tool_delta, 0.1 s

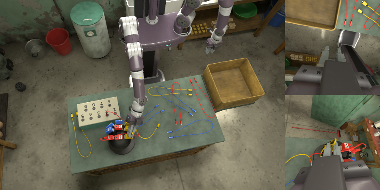R -65 1197 279, -26 58 -77, -79 -59 -17, 11. L 491 1192 881, 0 100 0, -98 0 -20, 26. Base. Camera 1446, 1 91 41, 100 -1 0

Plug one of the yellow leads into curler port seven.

R492499508501499500489 L501501500500500500500 B500500500
